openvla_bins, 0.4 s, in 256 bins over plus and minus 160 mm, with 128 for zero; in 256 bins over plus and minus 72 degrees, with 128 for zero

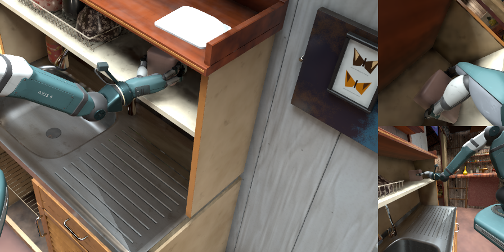R -72 -176 1294, 30 -69 66, 95 22 -20, 86, tips 14 -3 125, 21 97 125, 4 98 126. Camera 1994, 7 -73 -68

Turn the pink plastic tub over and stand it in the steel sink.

102 167 82 127 134 133 188 128 128 128 128 128 128 128 128 128
